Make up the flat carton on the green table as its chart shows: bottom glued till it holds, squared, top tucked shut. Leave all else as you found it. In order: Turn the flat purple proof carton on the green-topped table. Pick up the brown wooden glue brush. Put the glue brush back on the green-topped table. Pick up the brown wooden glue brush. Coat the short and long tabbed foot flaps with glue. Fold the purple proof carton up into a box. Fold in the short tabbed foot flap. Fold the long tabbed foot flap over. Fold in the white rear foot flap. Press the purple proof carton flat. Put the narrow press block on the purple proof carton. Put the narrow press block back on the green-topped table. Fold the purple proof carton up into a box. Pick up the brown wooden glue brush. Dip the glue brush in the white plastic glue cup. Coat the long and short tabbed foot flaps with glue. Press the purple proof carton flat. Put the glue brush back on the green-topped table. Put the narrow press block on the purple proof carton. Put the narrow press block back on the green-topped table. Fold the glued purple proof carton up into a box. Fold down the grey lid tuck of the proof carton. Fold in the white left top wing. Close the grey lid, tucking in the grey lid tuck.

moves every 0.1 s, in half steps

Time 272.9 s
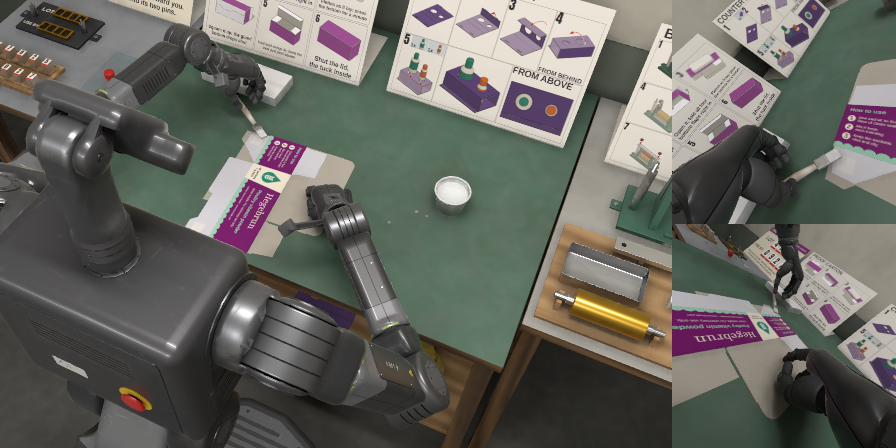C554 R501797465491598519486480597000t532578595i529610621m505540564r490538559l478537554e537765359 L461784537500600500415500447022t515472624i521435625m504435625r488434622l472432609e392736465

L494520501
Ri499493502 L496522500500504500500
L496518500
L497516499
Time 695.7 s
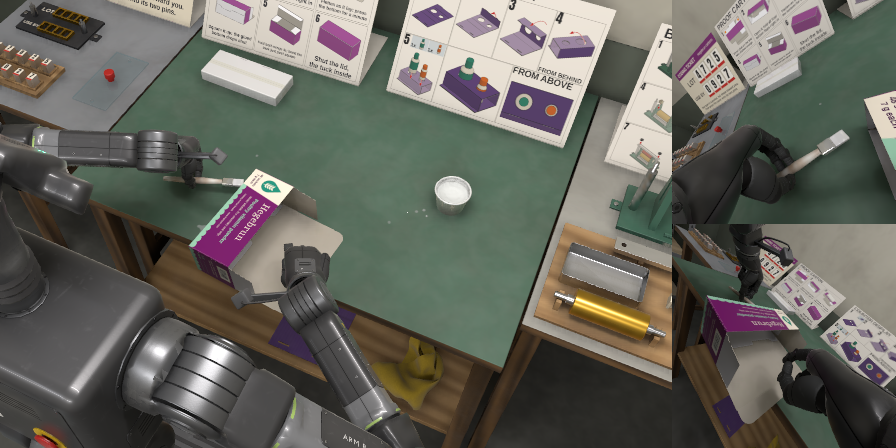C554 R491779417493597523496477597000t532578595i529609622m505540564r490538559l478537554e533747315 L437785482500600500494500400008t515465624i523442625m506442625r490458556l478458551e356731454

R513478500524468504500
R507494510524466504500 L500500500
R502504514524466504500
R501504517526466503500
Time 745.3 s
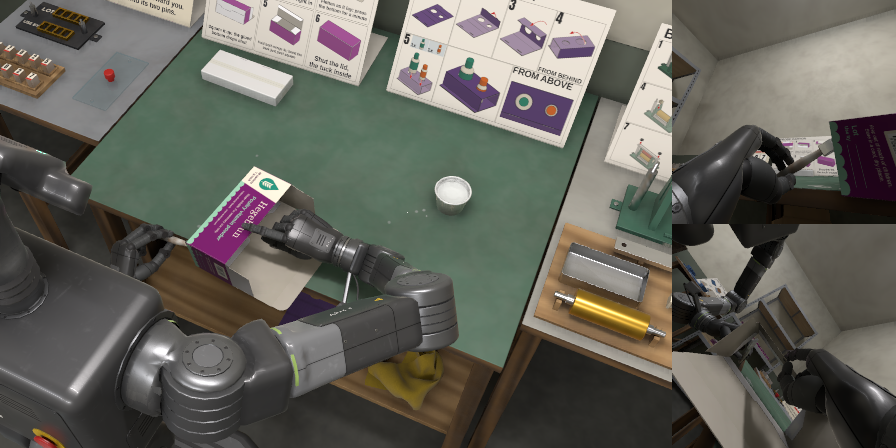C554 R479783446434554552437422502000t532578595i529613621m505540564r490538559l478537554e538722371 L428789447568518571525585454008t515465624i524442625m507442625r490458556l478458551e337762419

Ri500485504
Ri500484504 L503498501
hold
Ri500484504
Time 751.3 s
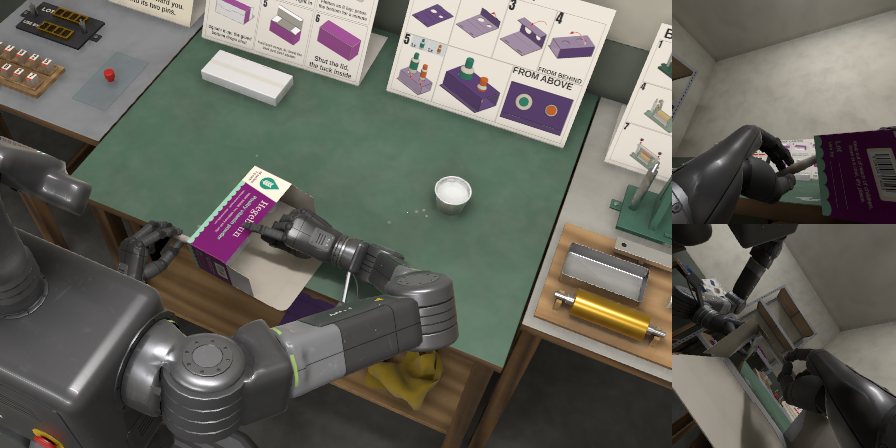C554 R479783446434554552438422502000t532578595i528609621m505540564r490538559l478537554e538722371 L432784445568518571525585454008t515465624i524443625m506441625r490458556l478458551e340763420

hold
Ri501482505
hold
L501504502
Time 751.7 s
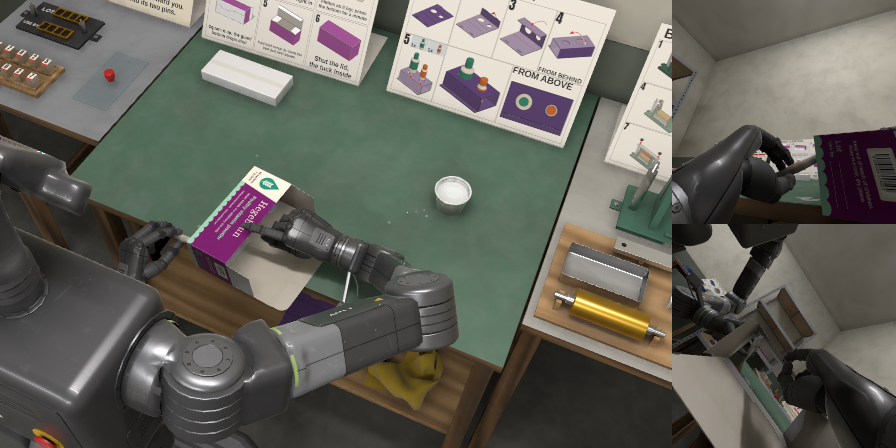C554 R479783446434554552438422502000t532578595i529610621m505540564r490538559l478537554e538722371 L432784445568518571525585454008t515465624i524443625m506441625r490458556l478458551e340763420

L501510502
Ri500482504 L500516500
L500516500
L494512507
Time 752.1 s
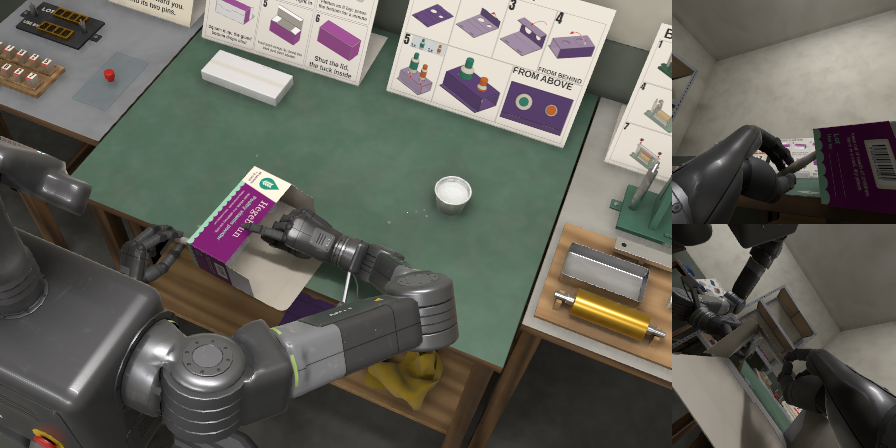C554 R479783446434554552438422502000t532578595i529610621m505540564r490538559l478537554e538722371 L432787445568518571525585454008t516465624i524442625m506442624r490458556l478458551e341764419

L486506518
L477502526
L476500529t501489497m499505498
L482496522
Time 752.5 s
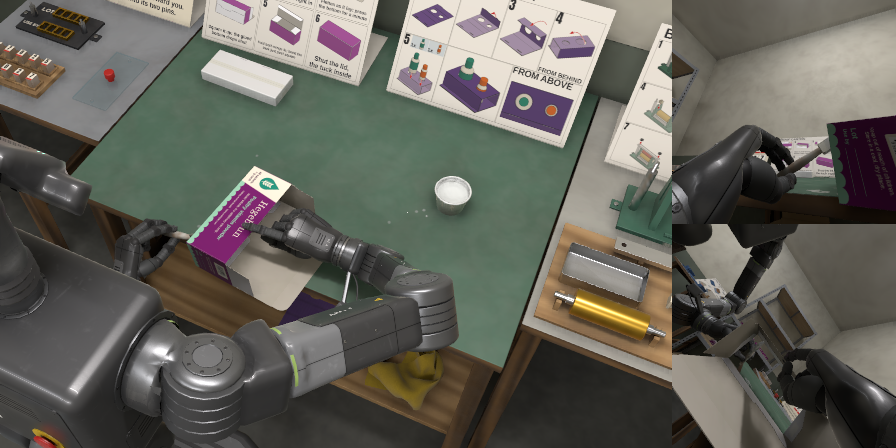C554 R479783446434554552438422502000t532578595i529610621m505540564r490538559l478537554e538722371 L429788450568518571525585454008t517465624i524441625m506442624r490458556l478458551e338762420

L491492513e494490512
L497488504
L499488503
L500488500
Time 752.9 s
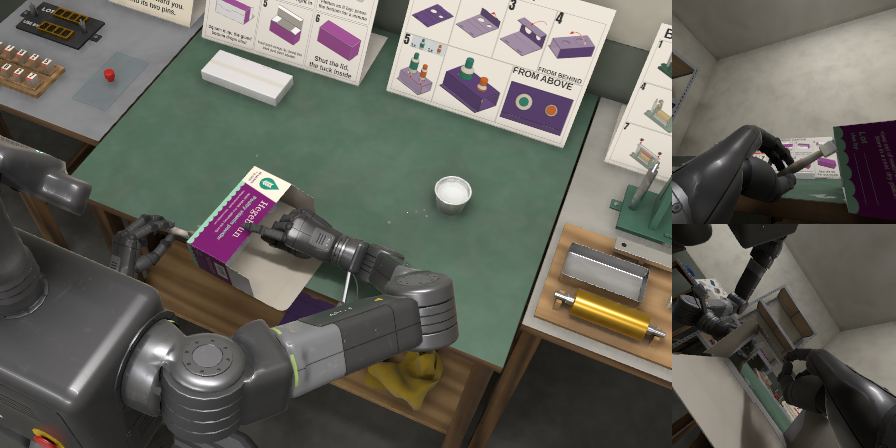C554 R479783446434554552438422502000t532578595i529610621m505540564r490538559l478537554e538722371 L428786451568518571525585454008t516465624i524442625m505442625r490458556l478458551e337761422

L501488502
L502490499
L502494499
L504498498
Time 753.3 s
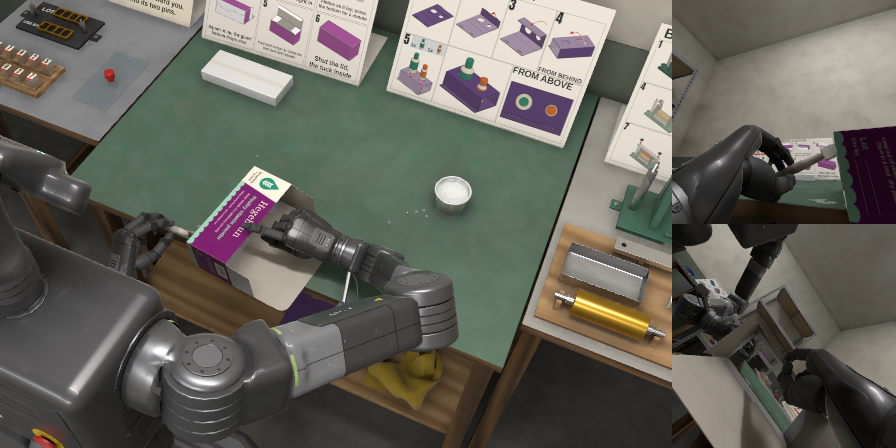C554 R479783446434554552438422502000t532578595i529610621m505540564r490538559l478537554e538722371 L428784451568518571525585454009t515465624i524442625m505441625r490458556l478458551e336760422

L505498497
L505498497
Ri500483505 L505498497
L505500497
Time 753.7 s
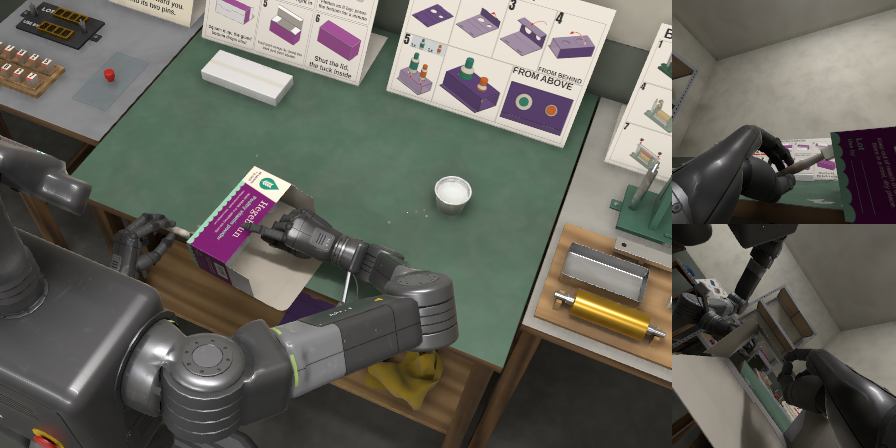C554 R479783446434554552438422502000t532578595i529610621m505540564r490538559l478537554e538722371 L429784450568518571525585454009t515465624i524442625m505441625r490458556l478458551e337761422

L505500497
L505500497
L505500497
L505500497
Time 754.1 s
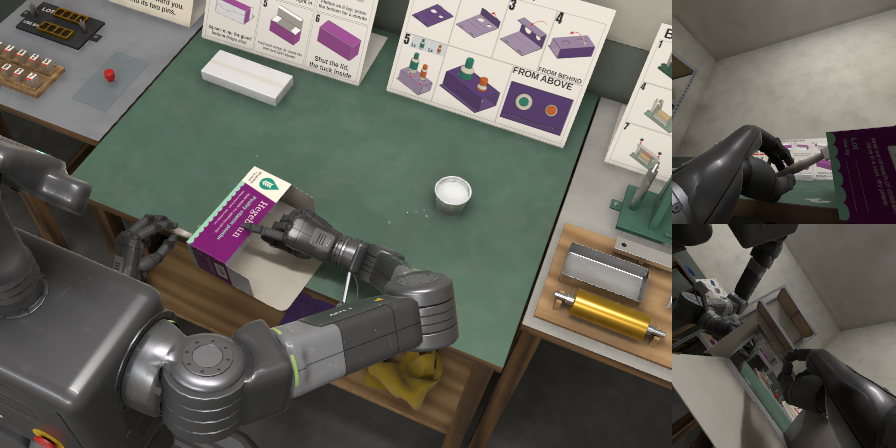C554 R479783446434554552438422502000t532578595i529610621m505540564r490538559l478537554e538722371 L430784449568518571525585454009t515465624i524442625m505441625r490458556l478458551e338761422

L505498497
L505498497
L505498497
L505500497
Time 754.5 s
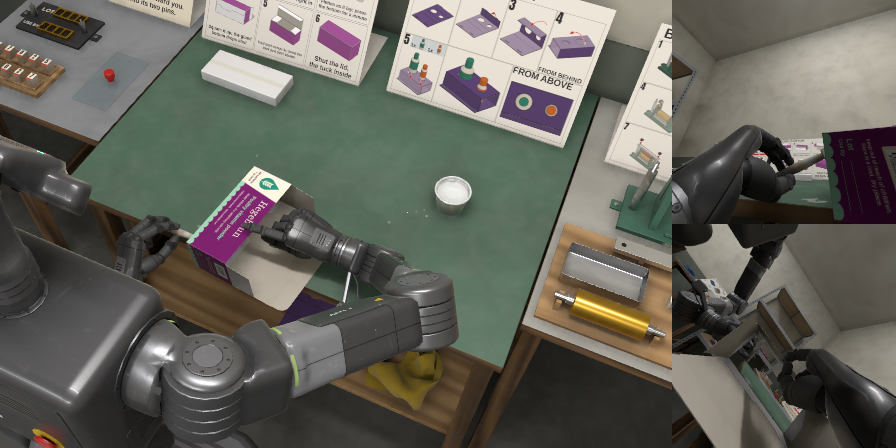C554 R479783446434554552438422502000t532578595i529610621m505540564r490538559l478537554e538722371 L431784449568518571525585454009t515465624i524442625m505441625r490458556l478458551e338762421

Ri499483504
L504500500
Ri500482504 L506498499
L505498497
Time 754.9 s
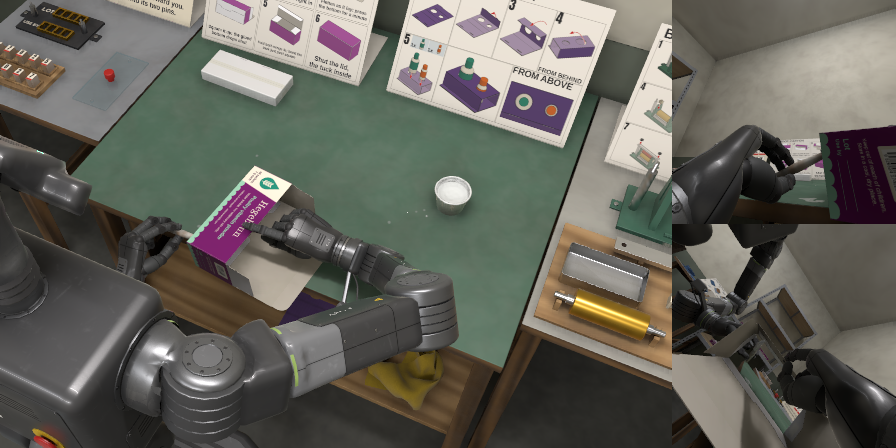C554 R479783446434554552438422502000t532578595i528610621m505540564r490538559l478537554e538722371 L432784448568518571525585454009t515465624i524442625m505441625r490458556l478458551e339762421

L505498497
L505500497
L505500497
L505500497
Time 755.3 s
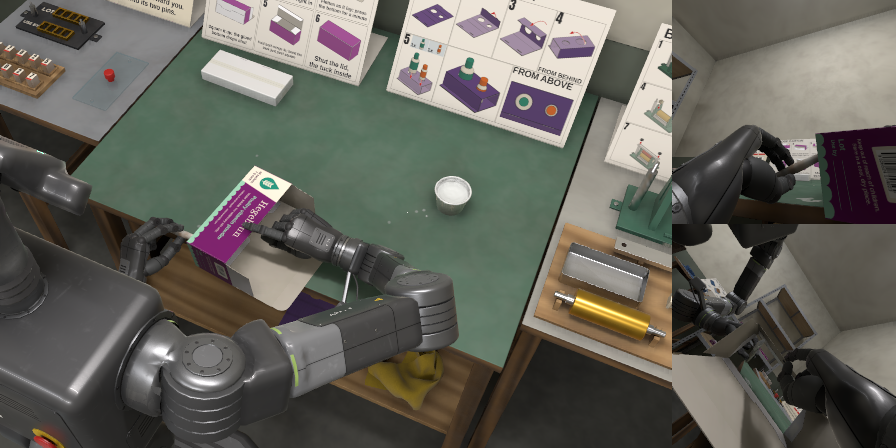C554 R479783446434554552438422502000t532578595i528610621m505540564r490538559l478537554e538722371 L433784448568518571525585454009t515465624i524442625m505441625r490458556l478458551e340763421

L505500497
L504504498
L502510499
L500514500
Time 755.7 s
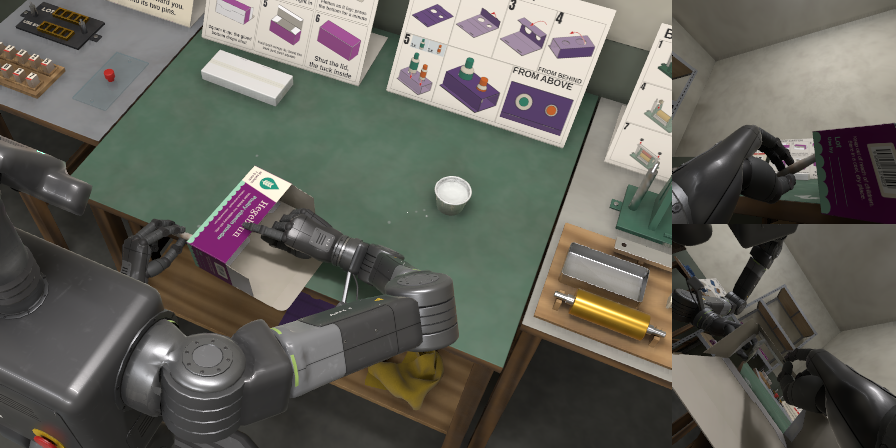C554 R479783446434554552438422502000t532578595i528610621m505540564r490538559l478537554e538722371 L434786447568518571525585455009t515465624i524442625m505442625r490458556l478458551e341763420

L500516500
L489512501m500504498
L476506500
L463502502
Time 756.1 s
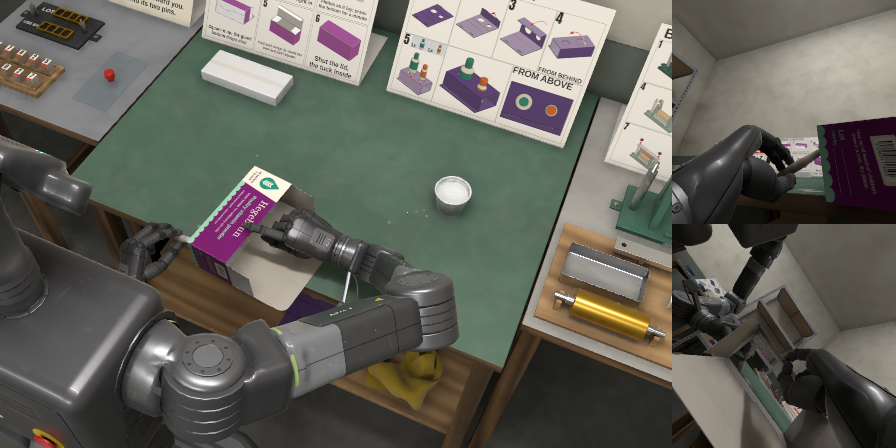C554 R479783446434554552438422502000t532578595i528610621m505540564r490538559l478537554e538722371 L431788447568518571525585454009t516465624i524442625m506442624r490458556l478458551e340764420

L459500502
L469496504
Ri501483504 L485492501t500489496i499505498
L498488501
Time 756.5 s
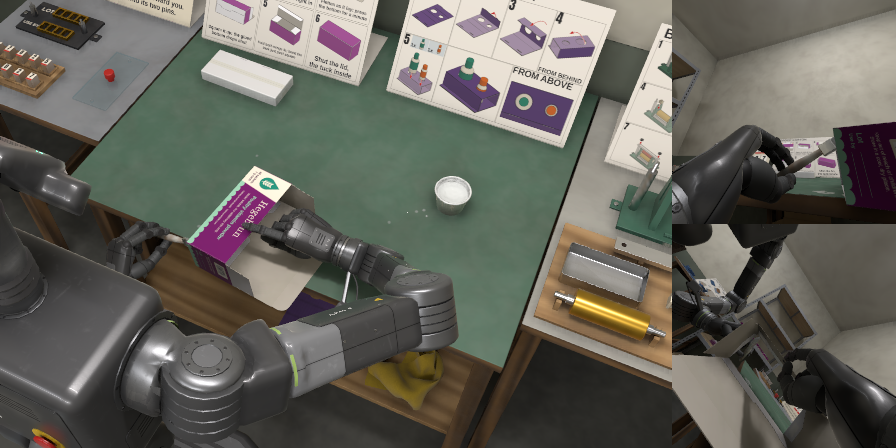C554 R479783446434554552438422502000t532578595i529610621m505540564r490538559l478537554e538722371 L426787447568518571525585454008t516465624i524442625m506441625r490458556l478458551e335761420

L501488502e500494509
L499488503
L499488503
L501490502
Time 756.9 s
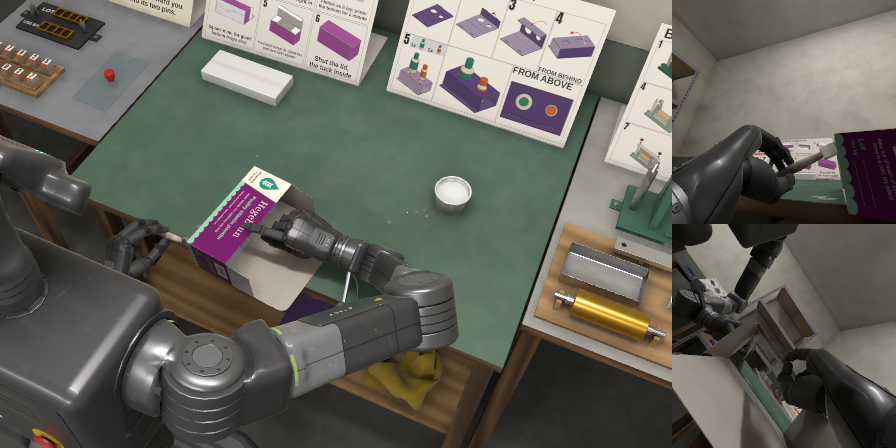C554 R479783446434554552438422502000t532578595i529610621m505540564r490538559l478537554e538722371 L426785447568518571525585454009t514465624i524442625m506441625r490458556l478458551e335760421

Ri501482505 L504494500
L505498497
L505500497
L505500497
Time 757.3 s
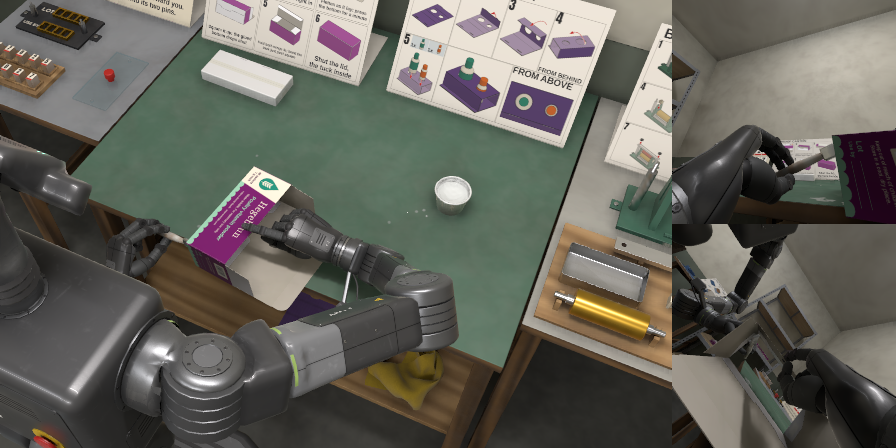C554 R479783446434554552438422502000t532578595i530610621m505540564r490538559l478537554e538722371 L426784447568518571525585454009t514465624i524442625m506441625r490458556l478458551e335760421

Ri499482505 L505500497
L505500497
L504500498t503489497m500506498
L504498498
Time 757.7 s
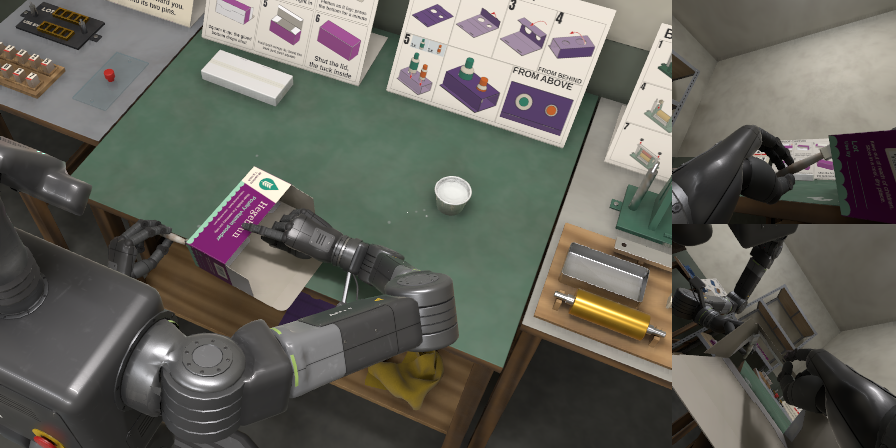C554 R479783446434554552438422502000t532578595i530610621m505540564r490538559l478537554e538722371 L427784446568518571525585454009t514465624i524442625m506441625r490458556l478458551e336761421

L505498497
Ri499481505 L505498497
L505500497
L506500499
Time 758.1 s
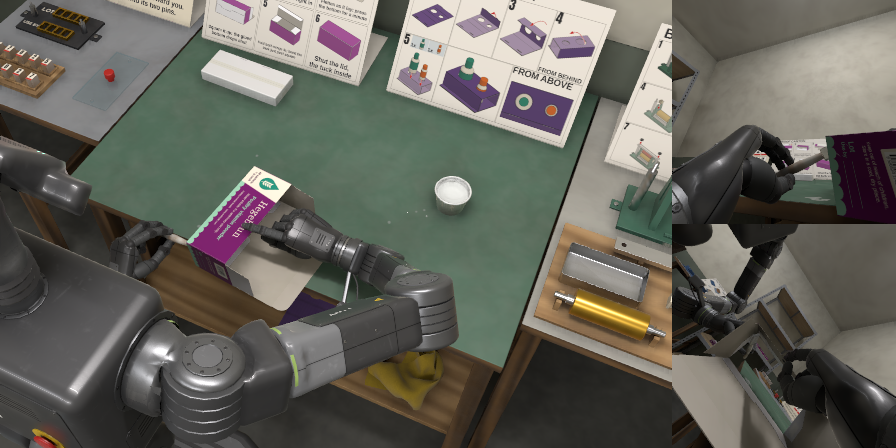C554 R479783446434554552438422502000t532578595i529610621m505540564r490538559l478537554e538722371 L428784446568518571525585454009t515465624i524442625m506441625r490458556l478458551e337762420

Ri499481504 L506500499
L506498499
L505498497
L505500497
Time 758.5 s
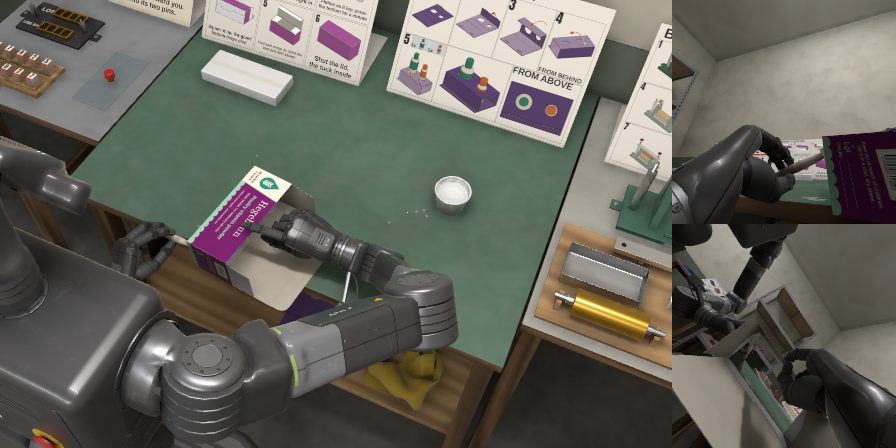C554 R479783446434554552438422502000t532578595i528609621m505540564r490538559l478537554e538722371 L429784445568518571525585454009t515465624i524442625m506441625r490458556l478458551e337762420

L505500497
L504500498
L505498497
L505498497
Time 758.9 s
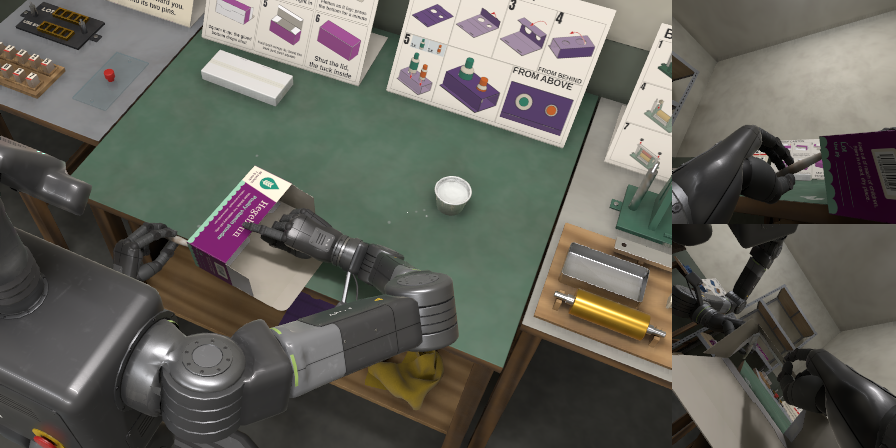C554 R479783446434554552438422502000t532578595i528609621m505540564r490538559l478537554e538722371 L430784444568518571525585454009t515465624i524442625m506441625r490458556l478458551e338763420

Ri501483504 L505498497
L505500497
L505500497
L504504498
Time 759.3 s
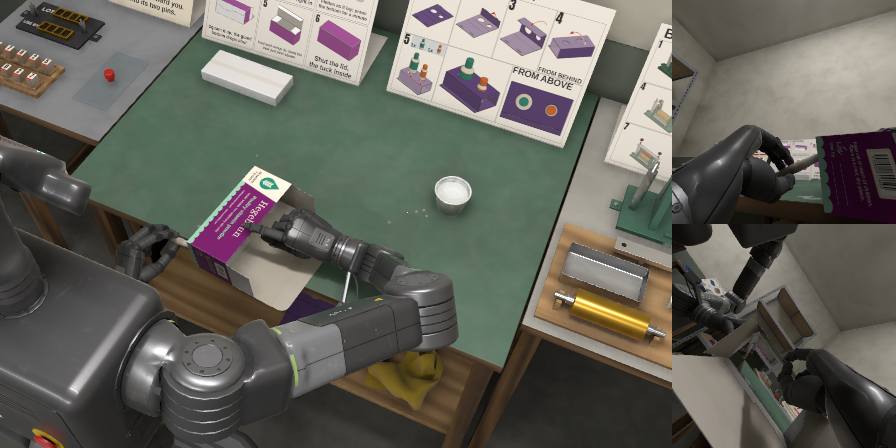C554 R479783446434554552438422502000t532578595i529610621m505540564r490538559l478537554e538722371 L431784444568518571525585454009t515465624i524442625m506441625r490458556l478458551e339763419

L503510501
Ri501483505 L503514501
L503516501
L500512500
